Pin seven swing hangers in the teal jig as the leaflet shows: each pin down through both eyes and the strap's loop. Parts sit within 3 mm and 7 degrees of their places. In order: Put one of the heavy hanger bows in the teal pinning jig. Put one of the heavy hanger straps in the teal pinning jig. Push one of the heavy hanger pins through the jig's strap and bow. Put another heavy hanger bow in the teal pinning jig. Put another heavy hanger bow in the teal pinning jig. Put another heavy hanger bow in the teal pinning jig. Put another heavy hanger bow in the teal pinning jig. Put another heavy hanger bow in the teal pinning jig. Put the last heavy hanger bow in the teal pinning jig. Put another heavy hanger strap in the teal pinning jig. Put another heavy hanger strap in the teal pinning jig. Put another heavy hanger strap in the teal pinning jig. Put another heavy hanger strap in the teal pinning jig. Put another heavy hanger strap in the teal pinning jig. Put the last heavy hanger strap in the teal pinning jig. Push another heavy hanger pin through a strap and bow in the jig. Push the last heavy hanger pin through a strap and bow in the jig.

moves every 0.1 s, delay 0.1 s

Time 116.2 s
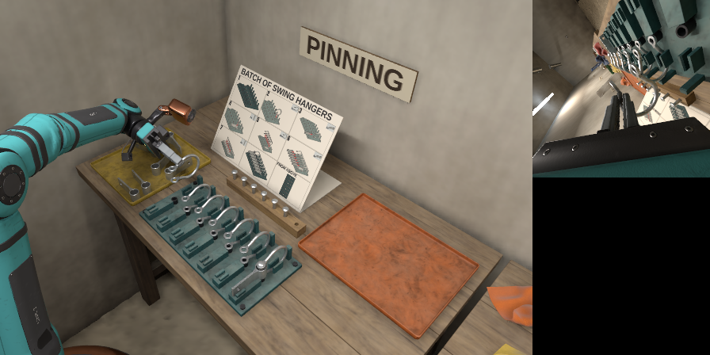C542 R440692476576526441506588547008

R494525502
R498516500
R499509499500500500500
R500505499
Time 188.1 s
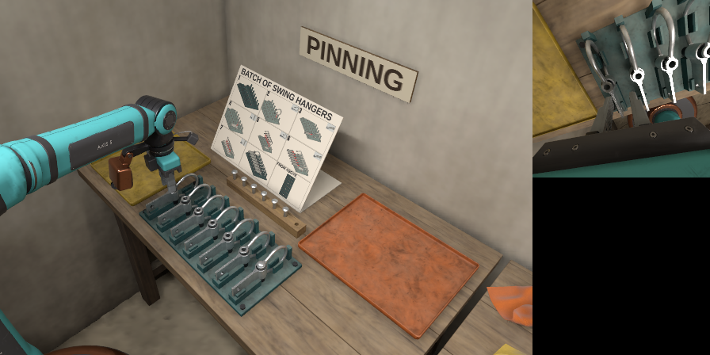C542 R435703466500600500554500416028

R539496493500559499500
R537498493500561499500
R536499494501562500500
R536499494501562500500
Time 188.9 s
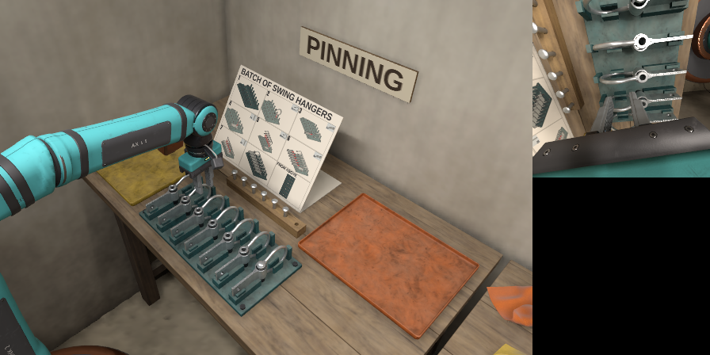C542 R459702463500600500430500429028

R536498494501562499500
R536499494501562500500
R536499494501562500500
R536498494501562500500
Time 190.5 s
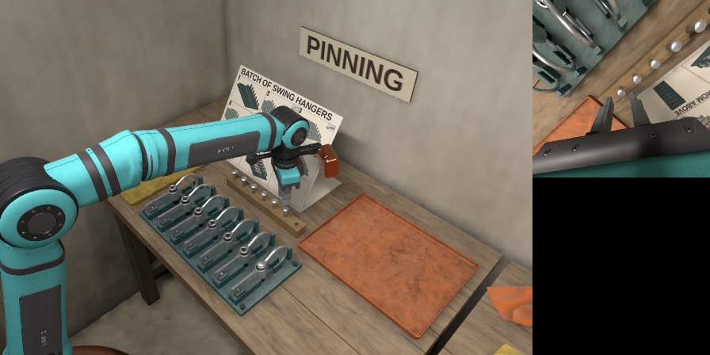C542 R512707456501600501477499597028

R501507499
R500504500500500500500
R500502500
hold
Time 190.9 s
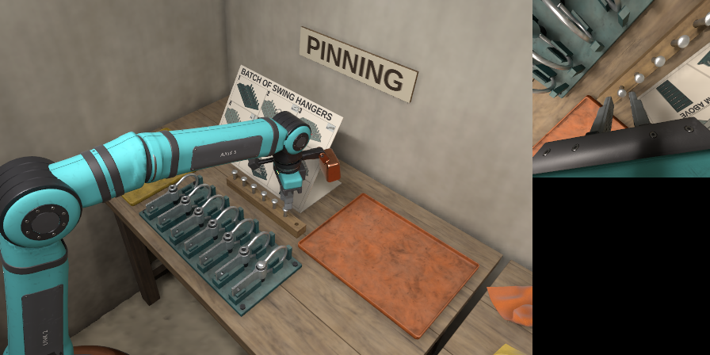C542 R513709455501600501476500597028

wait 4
R498499500
hold
hold
hold
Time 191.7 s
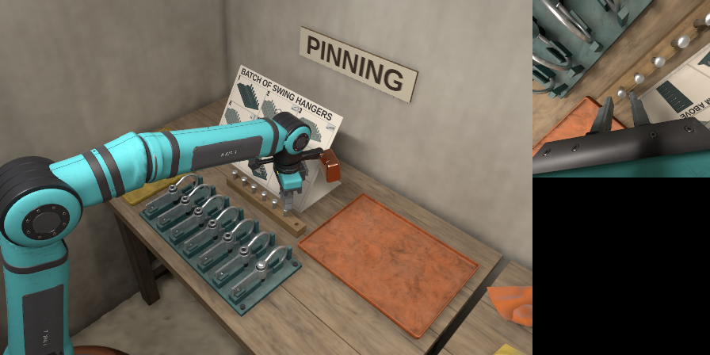C542 R513710456501600501476500597028

hold
R499502500
R499506500
R499510500500500501500
R499512500
R499511500
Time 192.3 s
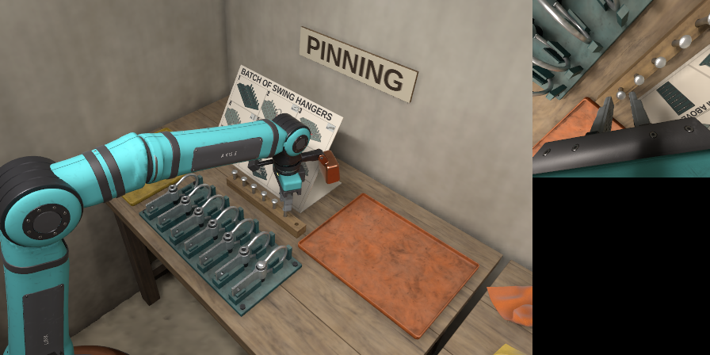C542 R513712456500600501476500597028

R499508500
R499505499
R499502499
hold
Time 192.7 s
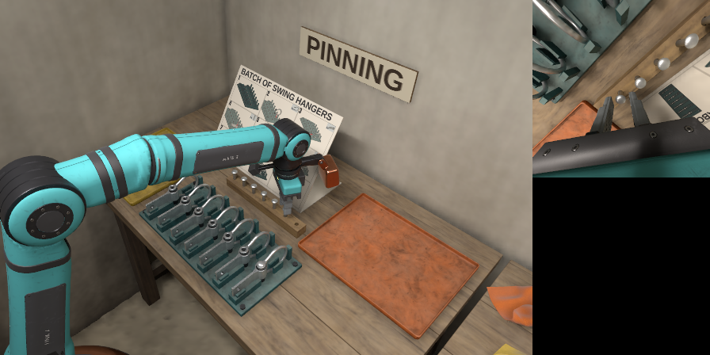C542 R513715456500600500476500597028

R499499500500500500472
hold
hold
hold
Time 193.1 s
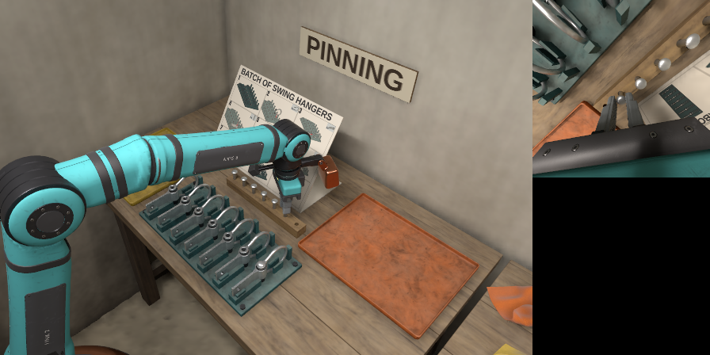C542 R513715456500600500476500597017

R500498499
R500493499
R500487499
R499479499
R499472499
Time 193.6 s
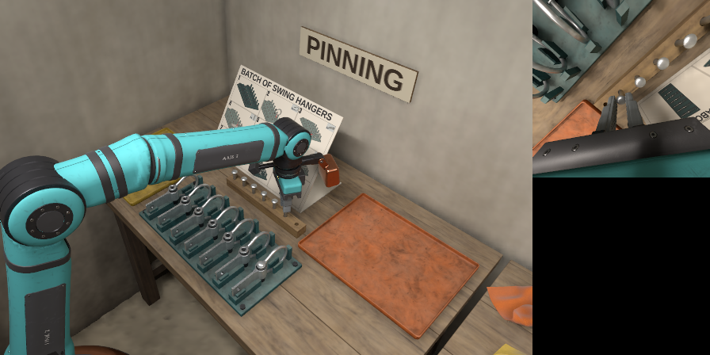C542 R513713456500600500476500597016

R498467498
R497466496
R495471493
R493479490
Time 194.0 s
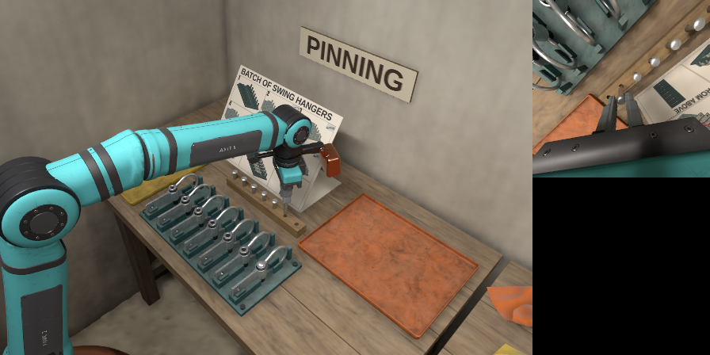C542 R513703455500600500476499597016

R494488492
R496494495
hold
hold
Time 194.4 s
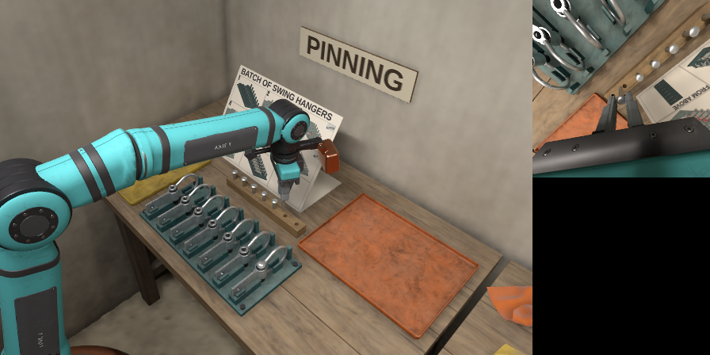C542 R511700453500600500476500597016

R498493498
R496487494
R489481484
R481477472500497499500
R470476458500486499500
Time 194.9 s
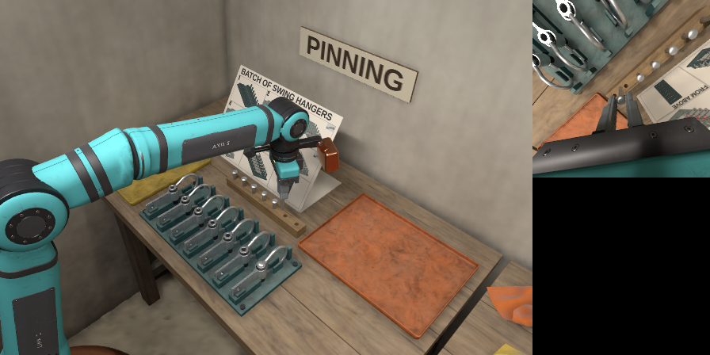C542 R510697451500600500476500597016

R462479446499473500500
R458485439499463500500
R456491437499460500500
R459497442500469500500
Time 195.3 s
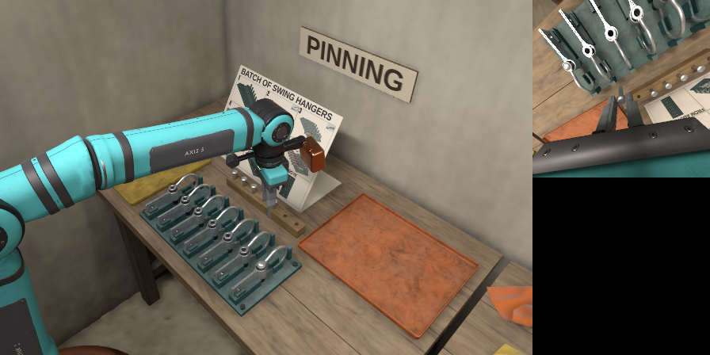C542 R500691436500600500454500589016

R465501450500481500500
R475507465
R484512478
R492513489499499501500
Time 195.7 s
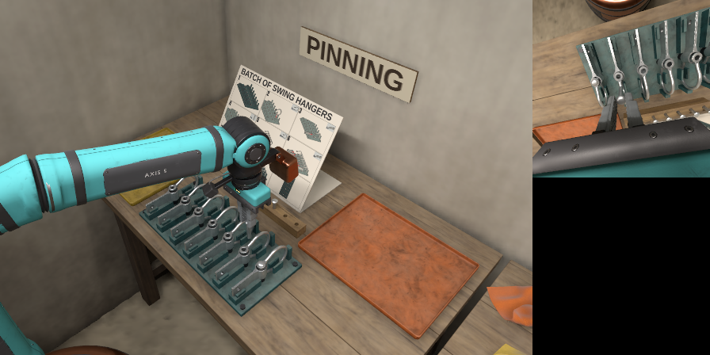C542 R488691419501600500432500573016

R496510495
R498506498
R499503499
hold
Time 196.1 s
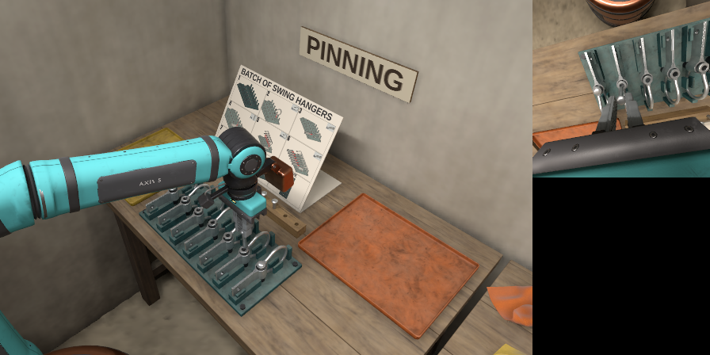C542 R486695417500600499431500572016

hold
hold
R498502500501500500500
R497504500502500501500
R497507500503500501500
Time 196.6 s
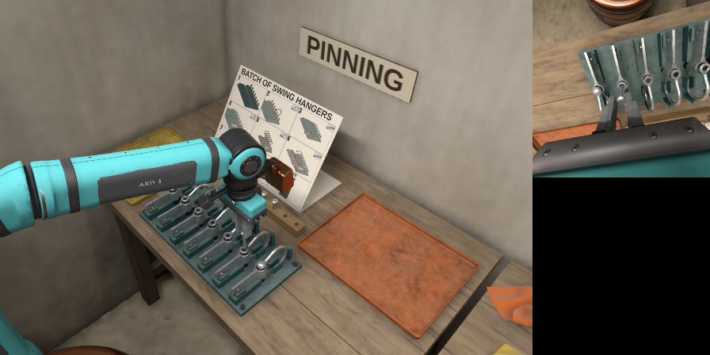C542 R486695417500600500431500572016

R498510500
R499515499501500500500
R499519499
R499521499
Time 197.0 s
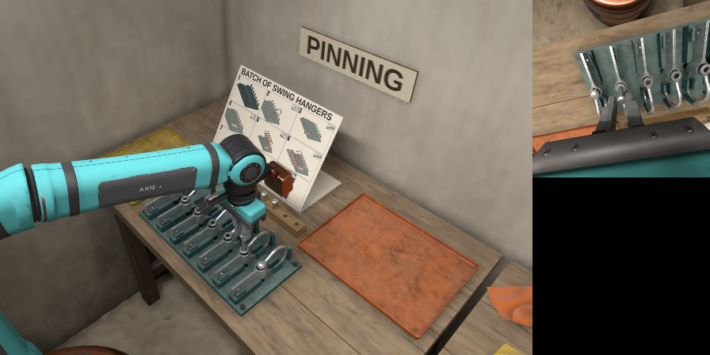C542 R486699417499600502431498572016

R499522500
R499520500
R499517500
R499514499
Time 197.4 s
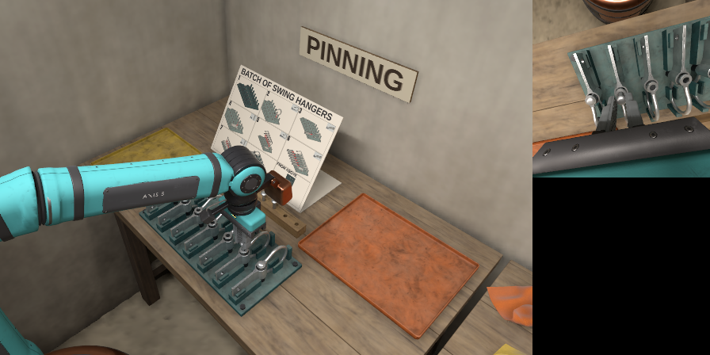C542 R486706417499600502431498572016

R499511499
hold
R500503500
hold
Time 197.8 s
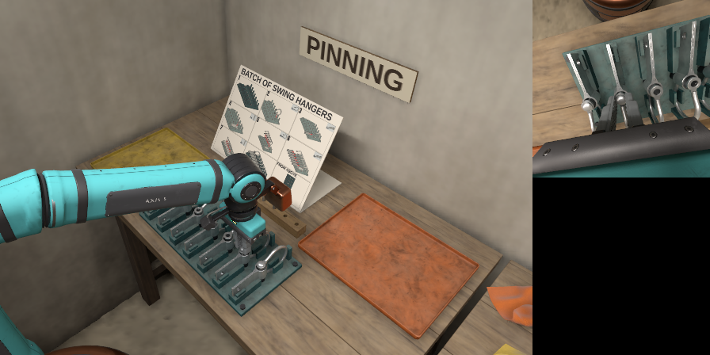C542 R486710417499600502431498572016

hold
R499500500500500500515
R499500499500500500512
hold
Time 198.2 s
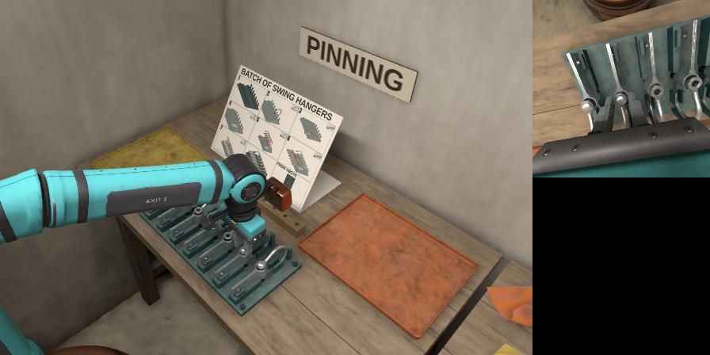C542 R486711417499600502431498572031

hold
R499497500
R499492500
R500486502
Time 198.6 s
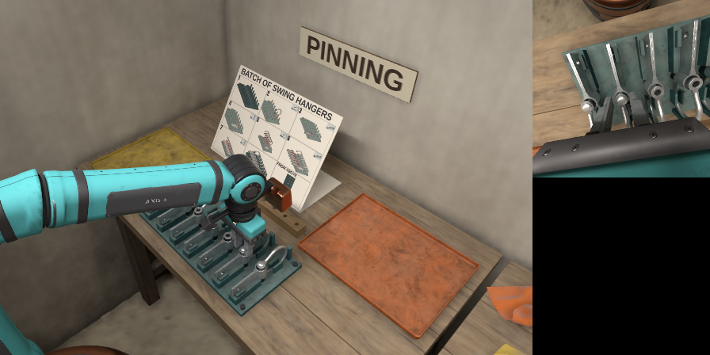C542 R486711417499600502431498572028

R504482509500501500500
R508482520500505500500
R515487535499518500500
R520493548499533500500
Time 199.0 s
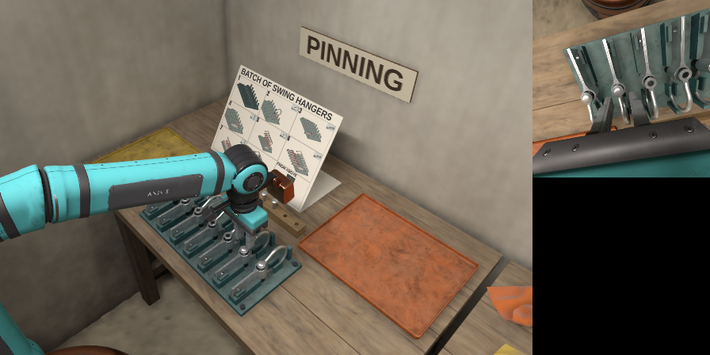C542 R487705420499600502433498574028

R524497557499546500500
R526499562499554500500
R527499564499558500500
R527499565499557499500
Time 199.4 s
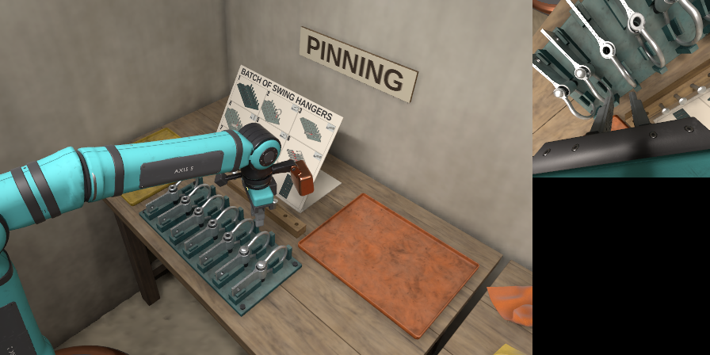C542 R495704439499600501477499597028

R525500562499545499500
R523501557500530499500
R517507543500515500500
R511512528
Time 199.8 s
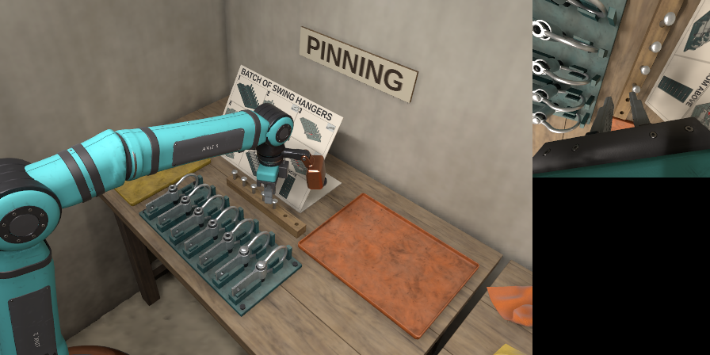C542 R503705458500600499525500597028

R505513514
R502511506
R501506501
R500504499
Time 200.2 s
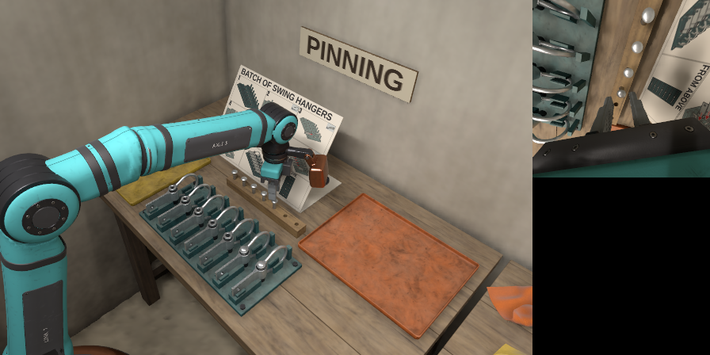C542 R505709464500600499528501596028

hold
hold
hold
hold
R500505499500501499500
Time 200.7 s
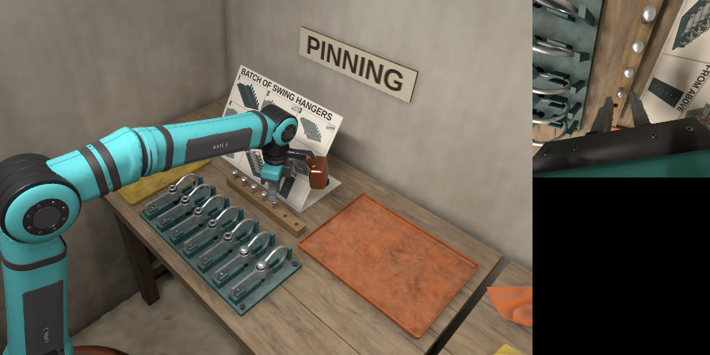C542 R505710464500600500528501596028

R500511499
R500514500
R500513500501500500500
hold
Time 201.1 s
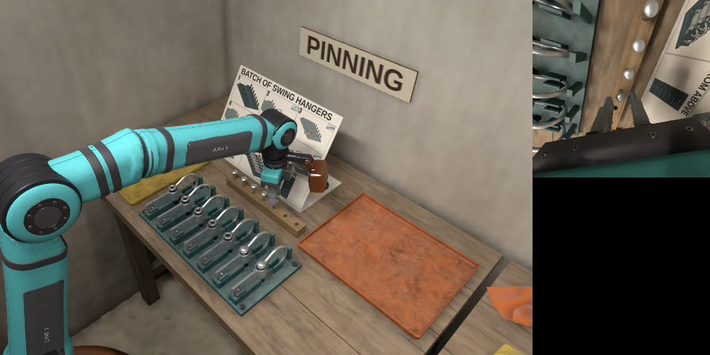C542 R506713464500600500529500596028

hold
hold
R499500499500500500472
hold
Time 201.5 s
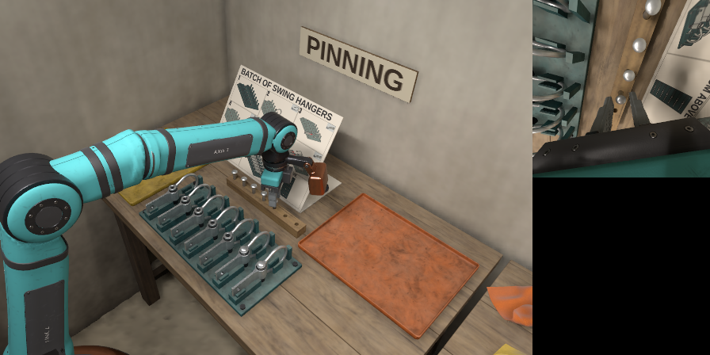C542 R506715464500600500528500596028

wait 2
R499498499
R499493499
R500487499
R500479499
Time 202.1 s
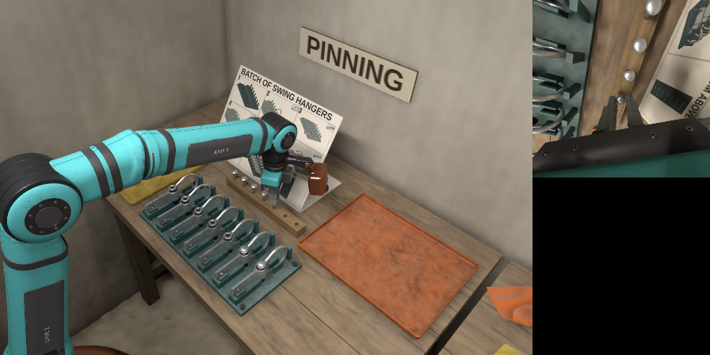C542 R506715464500600500528500596016

R499473499
R498467498
R496466496
R494471493
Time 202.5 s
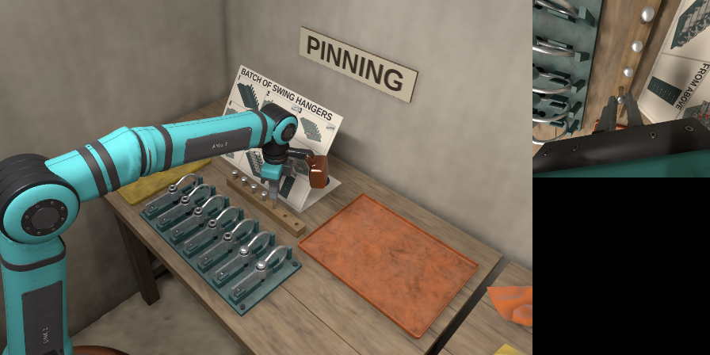C542 R506708464500600500528500596016

R493479491
R494488493
R496494495
hold
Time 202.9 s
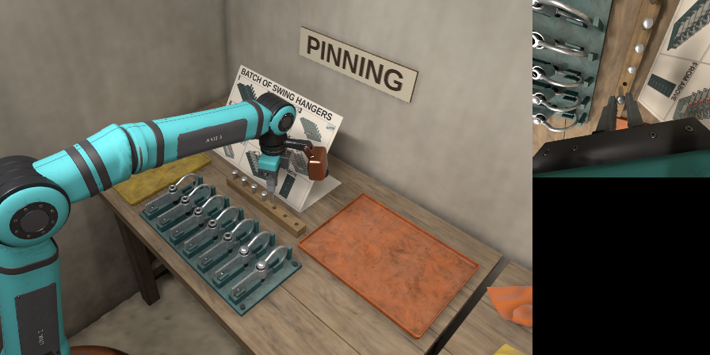C542 R504700461500600500528500596016

hold
hold
hold
R498492498
R495486494
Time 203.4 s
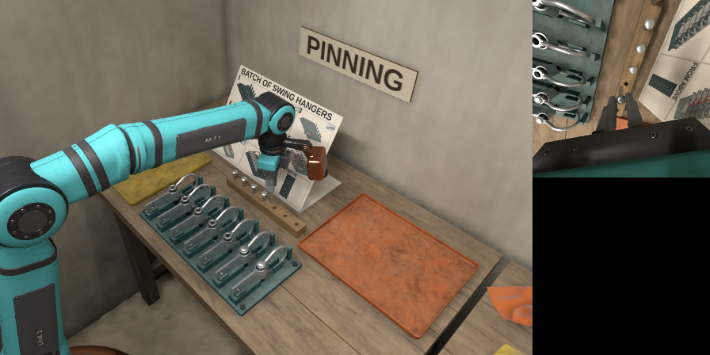C542 R503700461500600500528500596016

R486479484500499500500
R476477473500495500500
R471478467500482500500
R470482465500467500500
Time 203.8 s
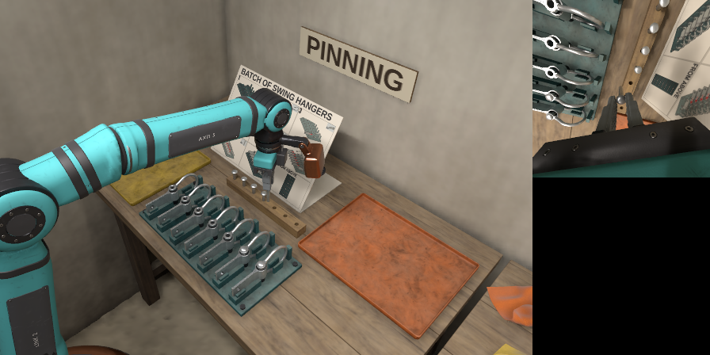C542 R500695457500600500527500596016

R470487465500453500500
R469491464500445500500
R468494464500443500500
R468496464500446500500
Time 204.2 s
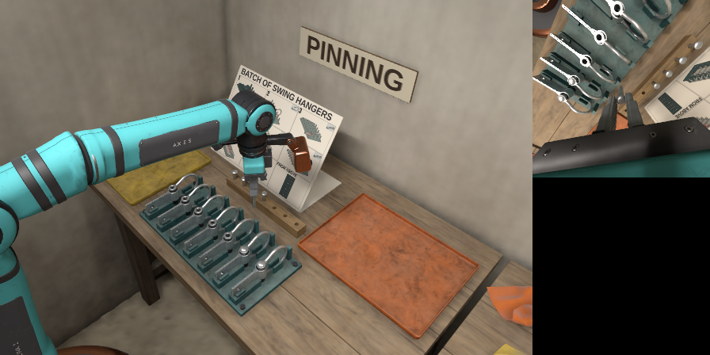C542 R490690446500600500483500599016

R468499463500457500500
R468501463500470500500
R473506469500483500500
R480512477
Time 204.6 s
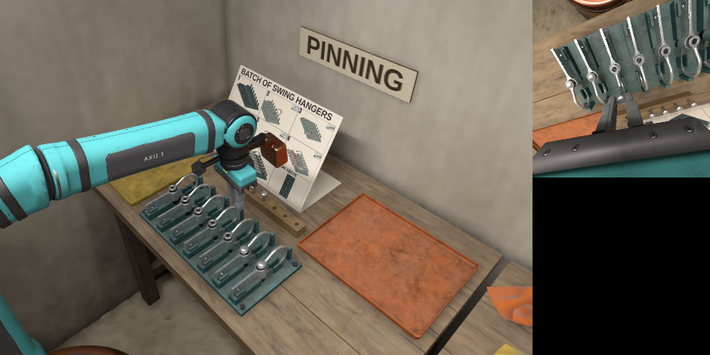C542 R480690434500600500436500577016

R489514487
R495512494
R498507497
R498504498
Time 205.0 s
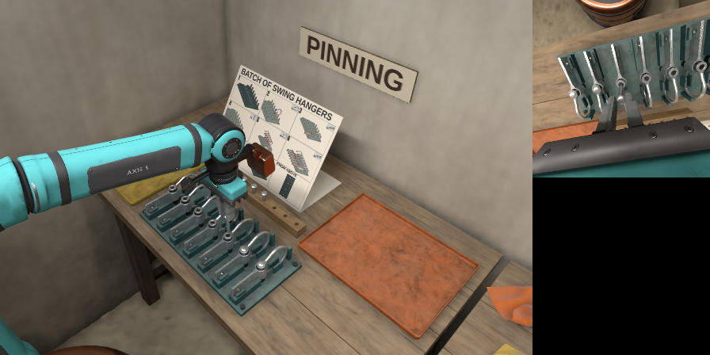C542 R476694429500600500431500572016

hold
hold
hold
hold
R499501500501501501500
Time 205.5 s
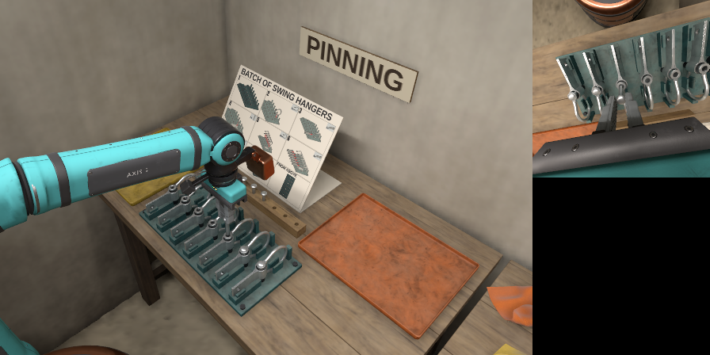C542 R475695428500600500431500572016

R499504500502501501500
R499508499
R500510499
R500514499
